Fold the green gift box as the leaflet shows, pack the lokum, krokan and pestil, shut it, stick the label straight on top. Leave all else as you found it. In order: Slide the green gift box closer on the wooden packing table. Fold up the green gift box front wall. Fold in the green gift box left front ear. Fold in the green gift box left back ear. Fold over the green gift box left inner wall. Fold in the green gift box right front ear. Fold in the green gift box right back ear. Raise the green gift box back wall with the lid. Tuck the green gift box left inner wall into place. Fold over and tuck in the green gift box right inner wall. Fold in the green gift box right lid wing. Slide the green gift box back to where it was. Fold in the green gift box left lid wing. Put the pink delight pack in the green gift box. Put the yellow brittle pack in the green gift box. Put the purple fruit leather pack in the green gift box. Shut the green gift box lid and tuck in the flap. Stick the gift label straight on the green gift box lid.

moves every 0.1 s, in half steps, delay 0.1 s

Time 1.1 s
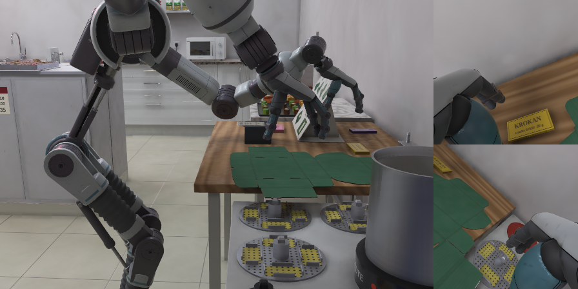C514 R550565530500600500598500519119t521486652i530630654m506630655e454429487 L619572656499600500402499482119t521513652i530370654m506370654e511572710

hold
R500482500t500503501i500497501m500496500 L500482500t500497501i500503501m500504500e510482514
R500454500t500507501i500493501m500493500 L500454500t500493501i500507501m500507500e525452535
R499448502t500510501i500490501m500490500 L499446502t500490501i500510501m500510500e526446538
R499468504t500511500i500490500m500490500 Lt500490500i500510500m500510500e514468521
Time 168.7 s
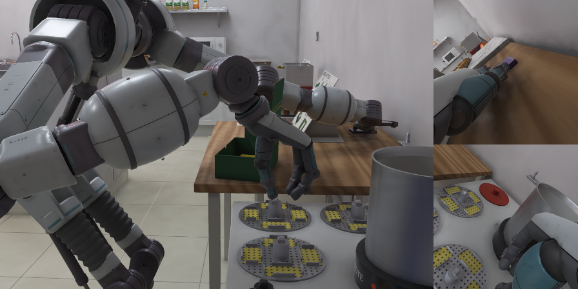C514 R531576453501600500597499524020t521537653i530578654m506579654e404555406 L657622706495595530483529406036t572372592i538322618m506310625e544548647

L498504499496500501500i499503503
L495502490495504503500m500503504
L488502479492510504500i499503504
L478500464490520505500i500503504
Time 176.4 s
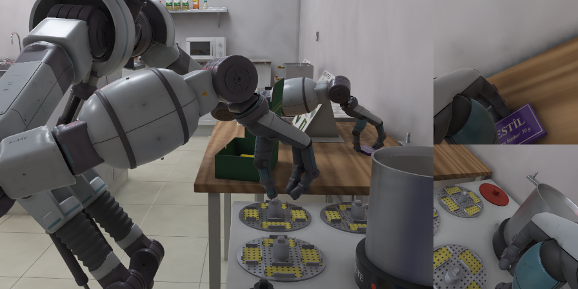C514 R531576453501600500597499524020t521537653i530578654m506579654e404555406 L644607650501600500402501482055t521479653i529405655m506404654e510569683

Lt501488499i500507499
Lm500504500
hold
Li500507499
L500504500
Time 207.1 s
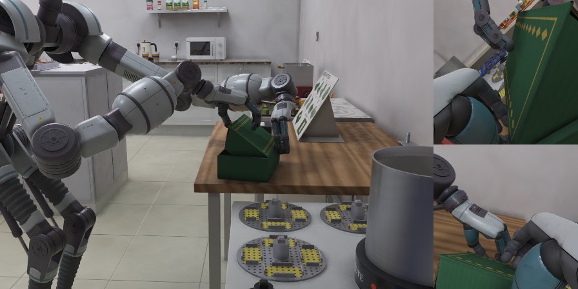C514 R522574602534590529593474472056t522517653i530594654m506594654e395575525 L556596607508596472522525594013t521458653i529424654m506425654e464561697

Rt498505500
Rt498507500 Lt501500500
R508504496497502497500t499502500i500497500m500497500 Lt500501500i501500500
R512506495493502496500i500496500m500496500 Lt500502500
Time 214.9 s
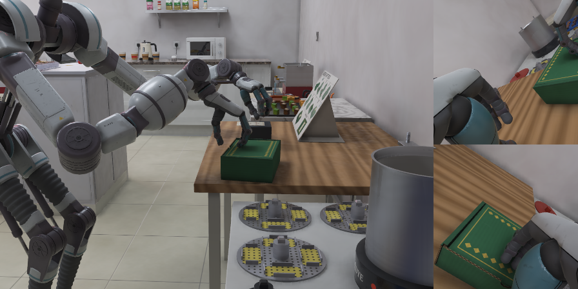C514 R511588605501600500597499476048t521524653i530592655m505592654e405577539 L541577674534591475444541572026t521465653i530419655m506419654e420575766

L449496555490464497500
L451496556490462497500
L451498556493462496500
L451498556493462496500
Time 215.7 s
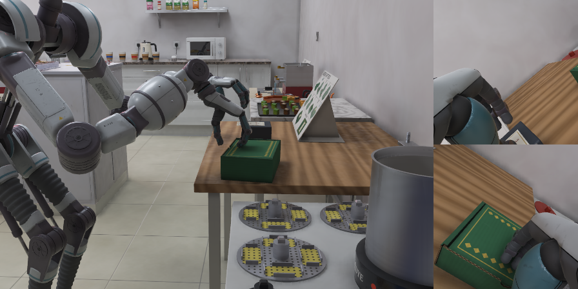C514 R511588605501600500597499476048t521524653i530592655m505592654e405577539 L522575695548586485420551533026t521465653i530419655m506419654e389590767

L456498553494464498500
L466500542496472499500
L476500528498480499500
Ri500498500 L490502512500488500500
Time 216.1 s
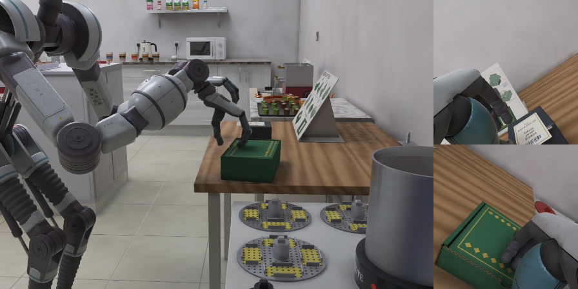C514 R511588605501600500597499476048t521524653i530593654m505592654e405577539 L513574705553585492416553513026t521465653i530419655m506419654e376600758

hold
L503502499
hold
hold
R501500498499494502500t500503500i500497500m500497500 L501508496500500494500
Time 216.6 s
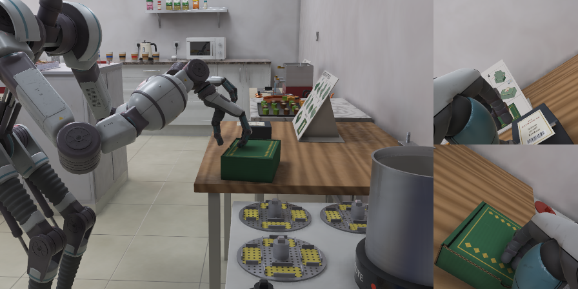C514 R511588605501600500597499476048t521524653i530593654m505592654e405577539 L513574706553585494416553509026t521465653i530419655m506419654e374602755

R503492499499486502500t500506500i500494500m500494500e505486485 L500516494498500487500
R507476498499476502500t500509500i500491500m500491500e507476477 L499530489497500478500
R509460497499468502500t500510500i500490500m500490500e510468474 L497538489497500470500
R514456494500464500500t500509500i500489500m500490500e510468474 L496546486497498463500
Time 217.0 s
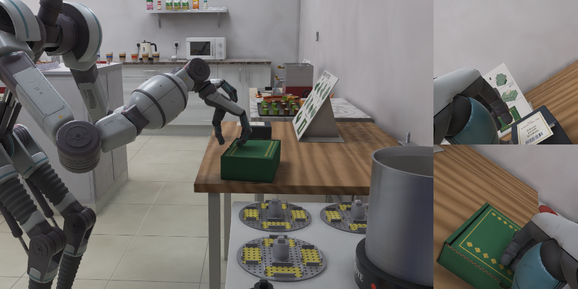C514 R512585604500600499599500488033t522531653i530585654m506585654e406573535 L513578705561579493422562509026t521465653i530419655m506419654e364607748

R518464491502462501500t500507500i500496500m500496500e508470473 L497550484496498461500
R523472486502462501500t500502500i500496500m500497500 L499550483496500461500
R531478482502460501500t500502500 L505550483498500461500
R536488480502460501500t500503499i500496499m500498499 L513546485496498465500
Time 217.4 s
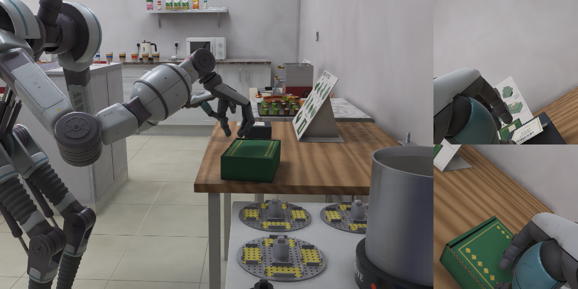C514 R516578603500600499599500514019t522538653i530577654m506578654e408567531 L514586702580560491440580506027t521465653i530419655m506419654e349613732

R539494477502462501500t500499500i500499500m500499500 L523538486496498472500
R539496475502462501500t500501500 L533526489498500480500
R541496475500462500500t500507499i500496499m500498500 L535518494500500487500
R541496477501462498500t500499500i500501500m500500501 L532510498500500494500
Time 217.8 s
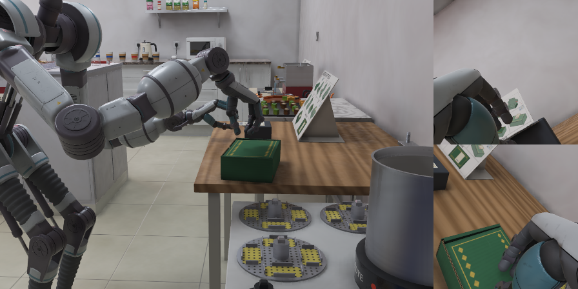C514 R523577598500600499591500541016t522540653i530576654m506576654e411561529 L519592699589545491456589505027t521465653i530419655m506419654e350616722

R538496479503464499500t499500500i500499500m500499500 L526506498499500496500
R524498484502476501500t499497501i500503501m500501500 L516502497
Rt500499501 L507502498
hold
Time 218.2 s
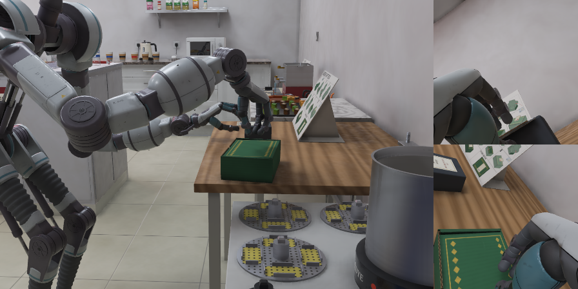C514 R530576594500600500581500559015t521540653i530575654m506576654e415558530 L524593699590542491458591504027t521465653i530419655m506419654e353617720

hold
hold
hold
hold
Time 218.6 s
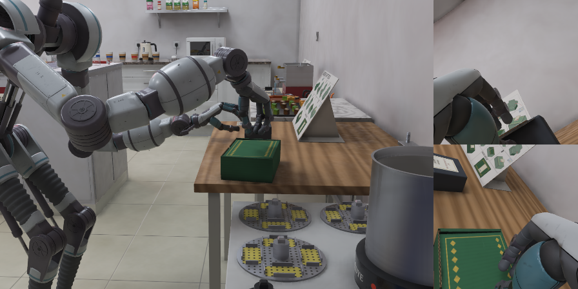C514 R530576594500600500581500558016t521540653i530576655m506576654e414558530 L524593699590542491458591504027t521465653i530419655m506419654e353617720

hold
L498498499
hold
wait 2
R513498492500484500500 Lt500498500i500503500m500503500
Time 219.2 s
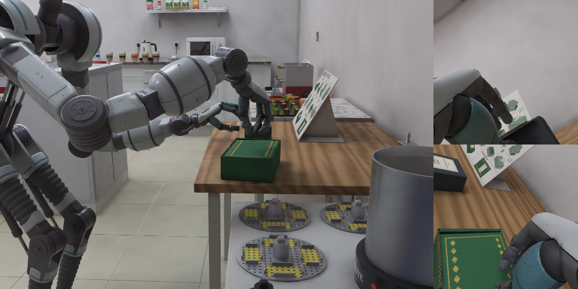C514 R530576594500600500581500558016t521540653i530576655m506576654e414558530 L523593699590542491458591504027t521465653i530419655m506419654e353617720

R526498483500468500500 Lt500497500i500505500m500505500
R537496476500460500500 Li500505500
R539498477500460500500 Lt500497500i500505500m500505500
R541496475500462500500 Lt500497500i500505500m500505500
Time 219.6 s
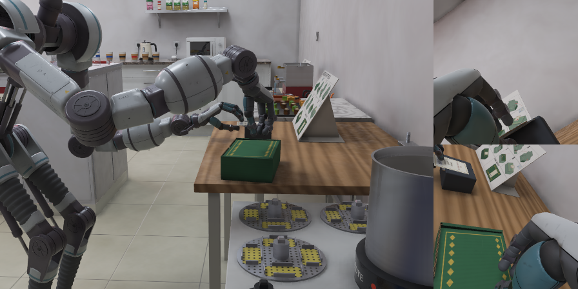C514 R534576592500600500570500571016t521540653i530576655m506576654e418554531 L523593699590542491458591504020t521463653i530423655m506423654e353617720

R541496475500462500500 Li500505500m500505500
R541496477500462500500 Lt500497501i500505500m500505500
R539496477499462502500 Lt500497501i500505500m500505500
R539494477500462500500 Lt500496500i500506500m500505500
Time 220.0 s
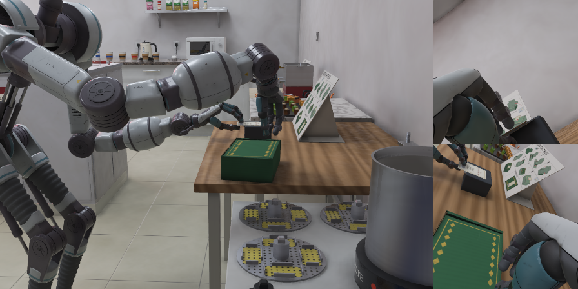C514 R543575586500600500545500589016t521540653i530576655m506576654e430543541 L523593699590542491458591504010t521459653i530430655m506430654e353617720

R539494477500464500500 Lt500494500i500505500m500505500
R531496482498472499500 Lt500494500i500500499m500499500
R520496490498482499500 Lt500495500m500499499
R508500494498490499500 Lt500498499i500504499m500502499
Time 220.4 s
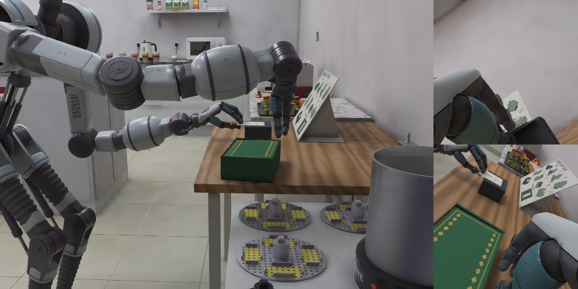C514 R550574583500600500524500597016t521540653i530576655m506576654e439531551 L523593699590542491458591504002t522454654i530432655m506432655e353617720

Lt500496498i499508498m500505498
Lt500492497i499511497m500507498
Lt501489496i499511496
Li500510497
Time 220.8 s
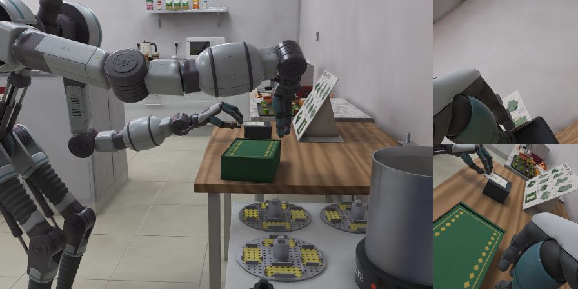C514 R551574582500600500521500598016t521540653i530576655m506576654e439529552 L524592699590542491458591504000t521453653i530434655m505433655e353617720

L499502502m501505498
L499498502
L497492501
L496484501
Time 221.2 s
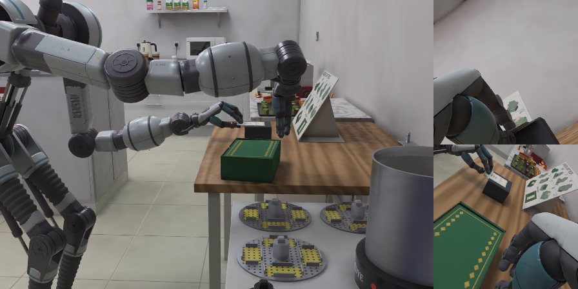C514 R551574582500600500521500598016t521540653i530576655m506576654e439529552 L524592699590542491459591504000t522453653i530434655m506434655e354617720

L489474501
L482462503
L476452503
L478446503
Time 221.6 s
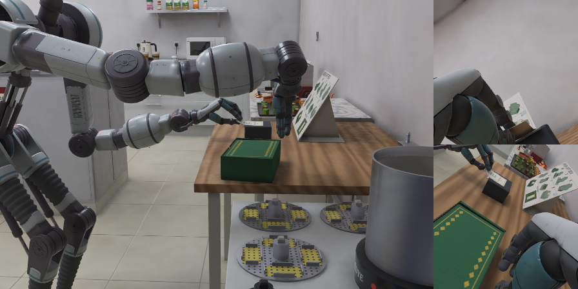C514 R551575582500600500521500598016t521540653i530576655m506576654e439529552 L521586699590542491458591504000t522451652i530436655m506435654e352616722

L480448502
L485454501
L489468501
hold
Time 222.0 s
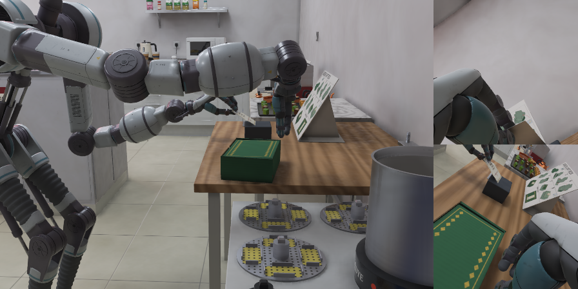C514 R551575582500600500521500598016t521540653i530576655m506576654e439529552 L518576699590542491458591504000t522451652i530436655m506435654e352616725

hold
hold
L496484501
L489466496
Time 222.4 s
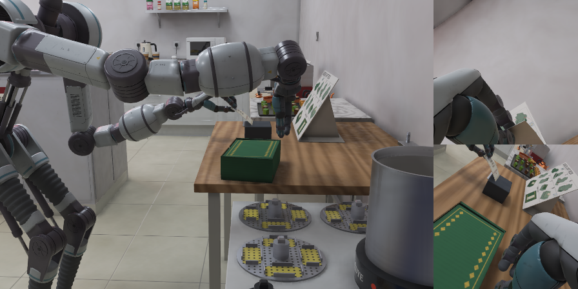C514 R551574582500600500521500598016t521540653i530576655m506576654e439529552 L517575699590542491458591504000t522451652i530436655m506435654e352616725

L488458465
L493468429497502501500
L500480399496504501500
L504492388
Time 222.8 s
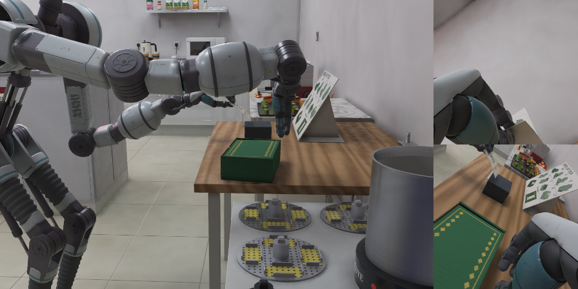C514 R550574582500600500521500598016t521540653i530576655m506576654e439529552 L515569693590542490458591504000t522451652i530436655m506435654e354617720

L505498384496504499500
L505500384496504501500
L505500384496504501500
L506500382497504501500e516502423
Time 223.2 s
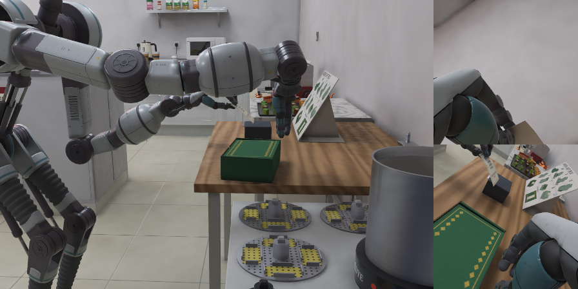C514 R551574582500600500521500598016t521540653i530576655m506576654e439529552 L517568667590542487458591502000t522451652i530436655m506435654e357620694

L506500382497506501500e521500448
L507498385496506501500e523498459
L507500387496506501500e524496457
L505498384496504501500e526496458
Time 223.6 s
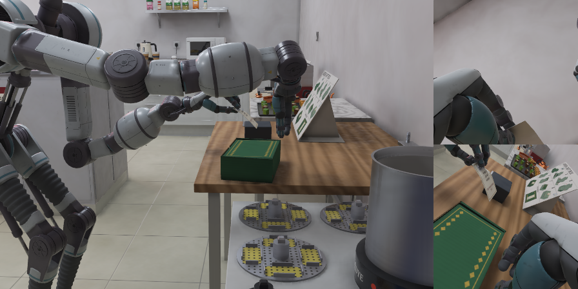C514 R551574582500600500521500598016t521540653i530576655m506576654e439529552 L518568644589542483457590501000t522451652i530436655m506435654e361620683

L505500384496504501500e529496461
L506498382496506501500e531494462
L505500384e536492467
L505500384497506501500e541492471
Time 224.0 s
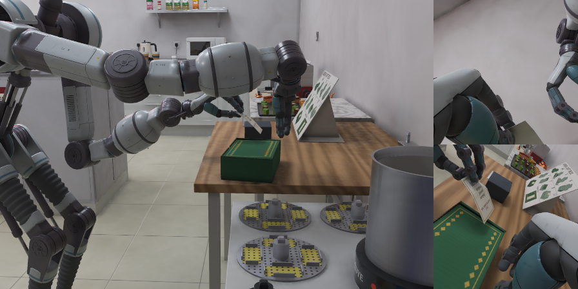C514 R551574582500600500521500598016t521540653i530576655m506576654e439529552 L519568623588542480457590500000t522451652i530436655m506435654e366619676

L505500384496506501500e548492480
L505504390e554494488
L504526420497504501500e545498510
L501548452e530502532
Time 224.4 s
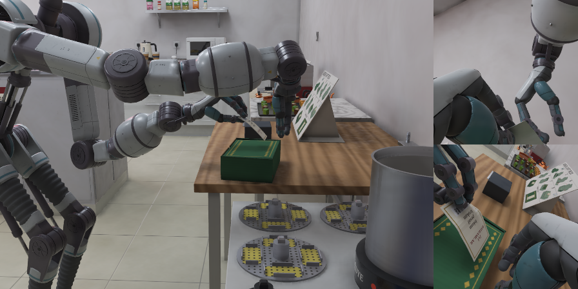C514 R551574582500600500521500598016t521540653i530576655m506576654e439530552 L520568597588542477457590499000t522451652i530436655m506435654e376617671

L497552482e520504548
L490542499e516506555
L484538505e513506559
L482536505e511504558
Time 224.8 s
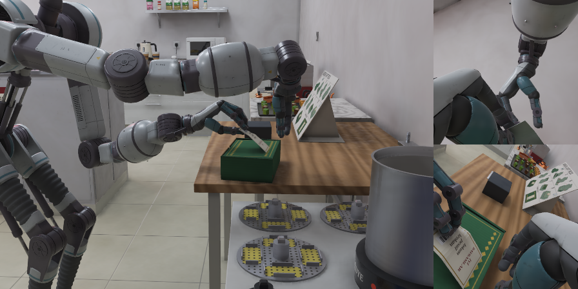C514 R551575582500600500521500598016t521540653i530576655m506576654e439530552 L519578594587542476456590499000t522451652i530436655m506435654e379618681

L484534505e508502549
L488530505e507502538
L491522501e509500530
L496512501e513498525
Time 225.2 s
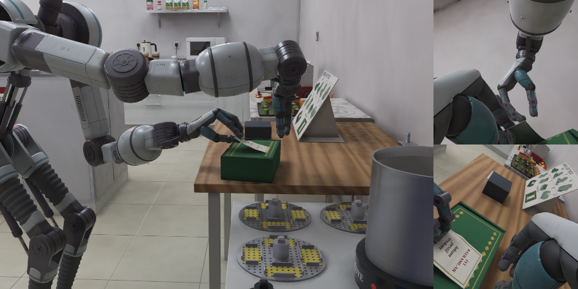C514 R551575582500600500521500598016t521540653i530576655m506576654e439529552 L516584595587542476456590499000t522451652i530436655m506435654e381618689

Le510498516
L500504500500500500500
hold
L500500500
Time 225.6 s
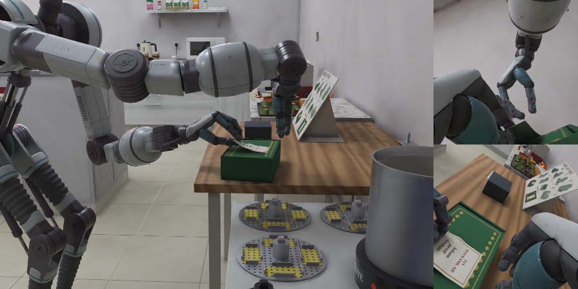C514 R551575582500600500521500598016t521540653i530576655m506576654e439529552 L516585595587542476456590499000t522451652i530436655m506435654e382618691

hold
hold
R487508507 Le510500509
R470518516 L501500498e518498516
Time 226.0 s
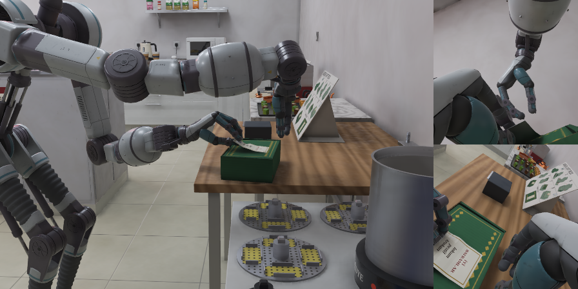C514 R551574582500600500521500598016t521540653i530576655m506576654e439530551 L516585595587542476456590499000t522451652i530436655m506435654e383618691

R446536525e456570448 L501500496e523496520
R431542533500498500500 Le526494519
R438546529 L503500499e525494520
R460542521502498501500 L501500498e524496518
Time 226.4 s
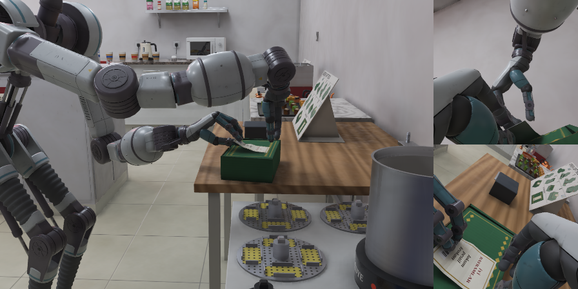C514 R539581587501600499521501598016t521540653i530576655m506576654e429545542 L516585595587542476456590499000t522451652i530436655m506435654e388617695

R484534510
R494530505
R500520500
R501516498
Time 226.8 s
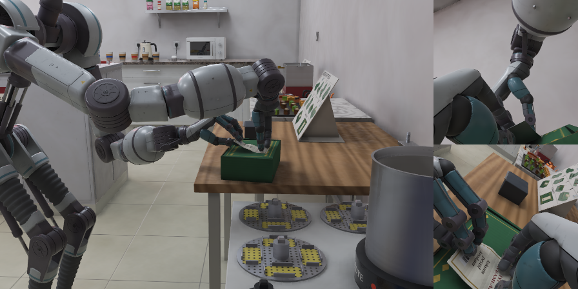C514 R536587589500600500520500598016t522540653i530576655m506576654e427548541 L516585595587542476456590499000t522452652i530436655m506435654e390617696

R501516498
hold
hold
R500522500t499499500 L501500498t501496499i500504498m500502499e510496509
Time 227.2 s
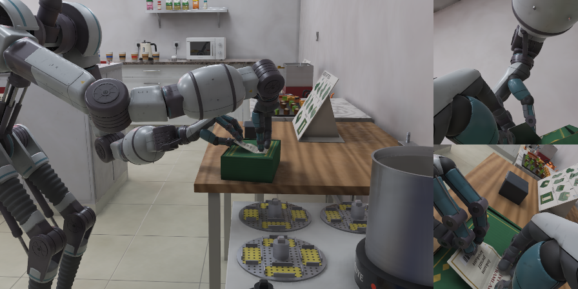C514 R536587589500600500520500598016t522540653i530576655m506576654e427548541 L516585595587542476456590499000t522452652i530436655m506435654e390617696

R500528500i500499500 L503498499t501500500i500501500m500501500e520494517
L503496499t500501500i500499500m500499500e525492520
R501528498 L503498499i500499500e523494520
Rm501500501 L503496499t500500499i500498500m500498500e524492518
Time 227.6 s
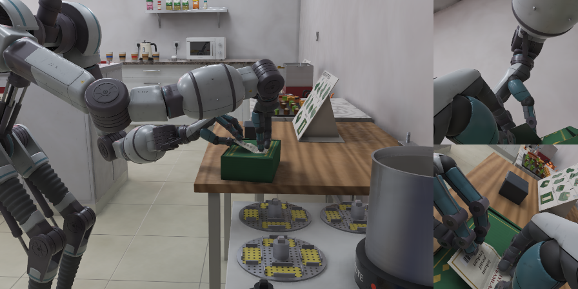C514 R536587589501600499520501598016t521539653i530576654m506576654e427548542 L516585595588542476457590499000t522454653i530436655m506434654e394615700

L504496499t500500499i500498500m500498500e526492519
Ri501501500 L504496499t500504500i500494500m500495500e526492519
Rm500501501 L503496499t500508500i500489500m500491500e522492517
Rt499501500 L500498500t500509500e513494512
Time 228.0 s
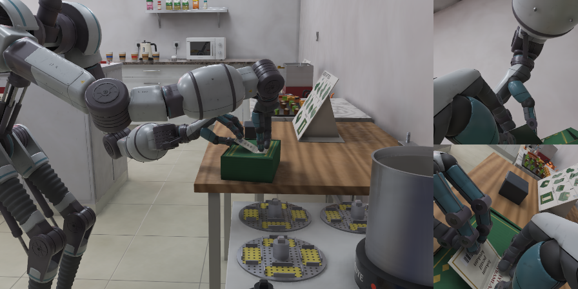C514 R536587589501600499520500598016t522539653i530576654m506575654e427548542 L516584595588542476457590499007t521458653i530432654m506430654e399614703

L498500499t500507500
Ri500501501 L496502499
Rm499502501 L496500501t501501500
L494500500t501499500
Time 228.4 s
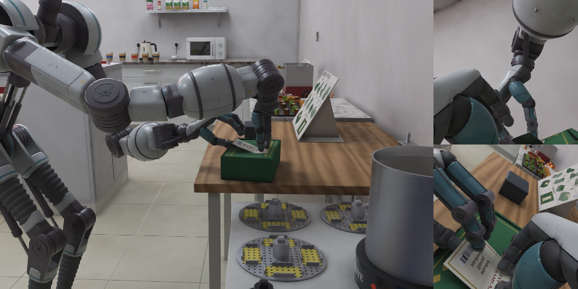C514 R536587589501600499520501598016t521539653i530576654m506575654e427548541 L516583595588542476457590499023t521467653i530424655m506424655e399613704

L494500500t501497500
Ri499501500 L492500499t501496499
Rt499501500m500502501 L491500501t501495499
L491498501t501495499
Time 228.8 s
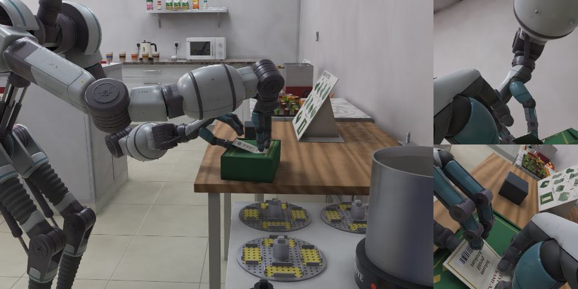C514 R536587589500600500520500598016t521539653i530576655m505576654e427548542 L515584595588542476457590499023t521467654i530424655m506424655e399613704

L491498501t501495499
Ri500502501 L489498501t500495499i499500500
Rm500502502 L489498501t500495499
L489498501
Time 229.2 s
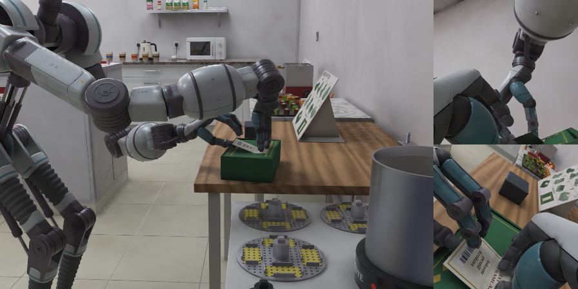C514 R536587589500600500520500598016t521539653i530576655m506576654e427548541 L514584595588542476457590499021t522465654i530424655m506424655e398614704

Rt499502500m500503501 L489498503t500495499
L487498502t500496499
Rm500503501 L495502503t499500500
hold
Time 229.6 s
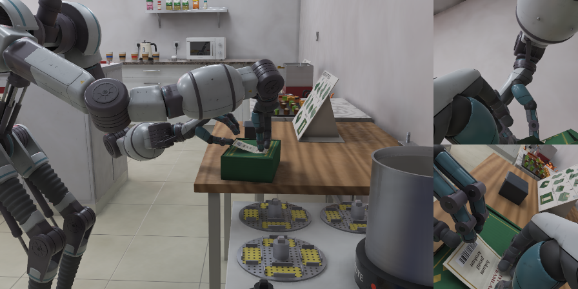C514 R536587589501600500520500598015t521540653i529576655m506576654e427548541 L512583596588542476457590499017t522460653i529424655m506424655e397614705

Lt500500501
L504504499
Rt500501500 Lt500499500
hold
Ri501502500
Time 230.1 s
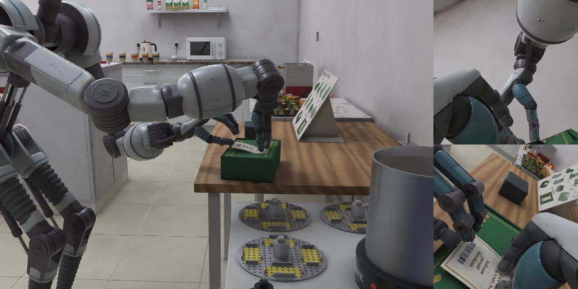C514 R536587589501600500520500598015t521540653i529576655m506577654e427548541 L511583596587542476457590499017t521460653i529424655m506424655e396614705

hold
L507506498
hold
hold
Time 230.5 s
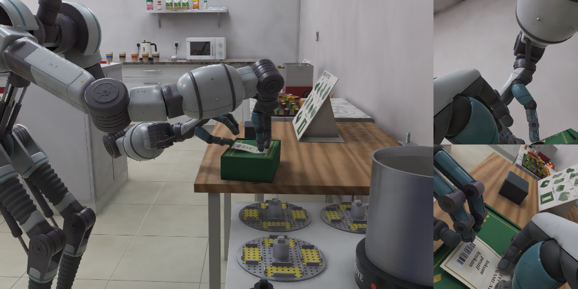C514 R536587589501600499520501598016t521540653i530577654m506577654e427548541 L512583596588542476457590499016t521460653i529424655m506424655e396614705

Rt500500501
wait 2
Rt500499500m500501502 L491502503
Ri499500500 L474504509
L458510512501502503500
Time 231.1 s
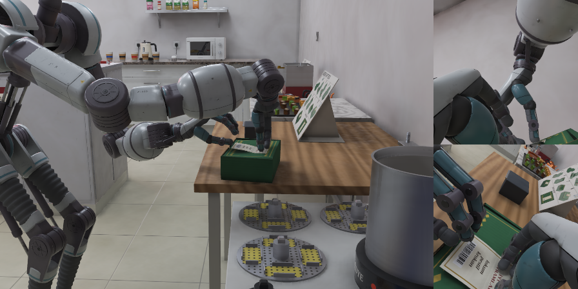C514 R536587589501600499520501598016t521540654i530577655m506576655e427548542 L509583596587542476456590499016t521460653i529424655m506424655e394614706

L457518511505502506500e474504529
Rm500502501 L468534509510504514500
Rt500500499 L486550504515506519500
R496524499i500499500m500503501 L494560500518506522500
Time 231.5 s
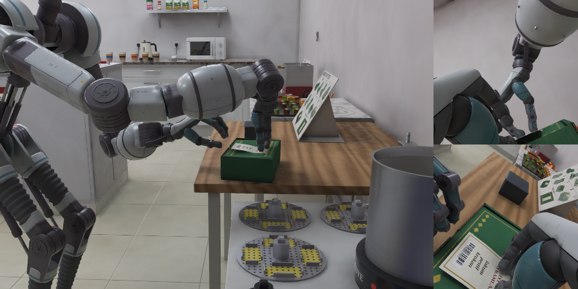C514 R536587589501600499520501598016t521539653i529577655m506576655e427548541 L502589598583550476450586506016t521460653i529424655m506424655e390615711

R492520499 L496560501516506522500e510494520
R479516502 L496550501515506519500
R467514506t501502500m500501500 L497536501510504516500
R458514508t502505499i500498499m500499499 L498520499506502508500
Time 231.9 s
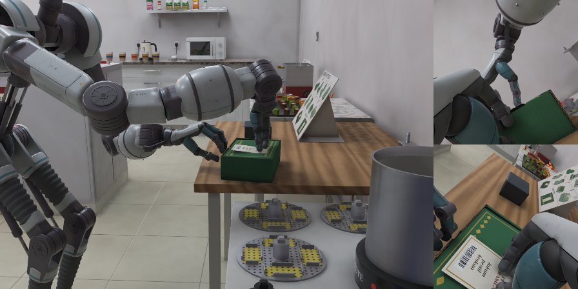C514 R533587590501600500521500598015t521540653i529574654m506576654e424551539 L501600599575563479439578516016t521460653i529424655m506424655e392614715

R455514509t501508498i500497499m500497499
R457514510
R459512510t501503500
R459512510t501498501i501501501m500501501
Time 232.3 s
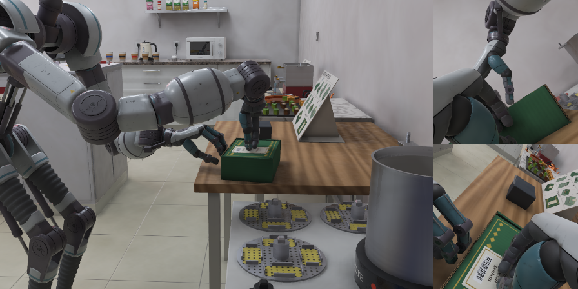C514 R525588592501600500520500598005t521547651i529572653m506573653e420555535 L500601599574564480439577517016t521460653i529424655m506424655e392614715

R460512508t500498501i501501501
R468512507t501498501
R478512503t501498501i500502501m500502501
R487512502t501497501
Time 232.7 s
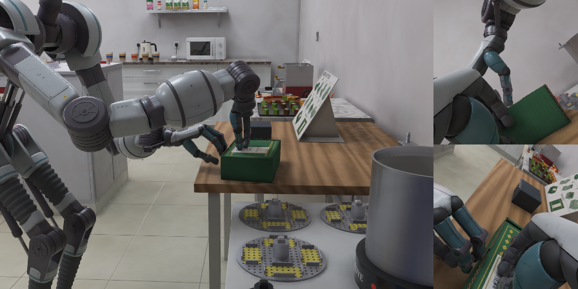C514 R518588593501600500520500598005t521546651i530572653m506573653e415559531 L500601599574564480439577517016t521460653i529424655m506424655e392614715

Rt501496501i500503501
Rm500502501
Rt501496501i500503501
hold
Rt501496501
Ri500504501
L498500499
hold
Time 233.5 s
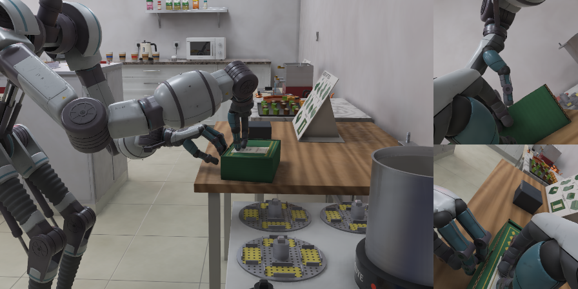C514 R517588594501600500520500598008t521545652i530572654m506574653e414560531 L500601599574564480439577517016t521460653i529424655m506424655e392614715

Rt500496501m500502501 L498500499
hold
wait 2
R500498500t500495501i500504501m500504501 L486494504t500504500i500497500m500496500
R503480499t500490502i500509501m500508501 L470484514499500502500t500507500i500493500m500493500
